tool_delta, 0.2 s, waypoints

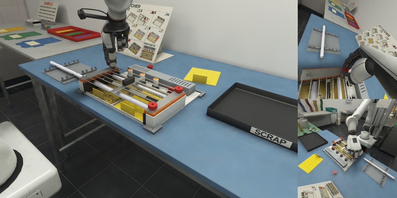R -149 295 804, 1 100 -1, -28 1 96, 18, tips 21 48 176, 34 86 177, 9 88 177, -15 60 79, -31 59 72. Base. Camera 380, 1 50 86, 100 -1 0

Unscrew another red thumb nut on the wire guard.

R498501501499501427486t498511497i499496499m500493498r501500500l501499501 B500500500
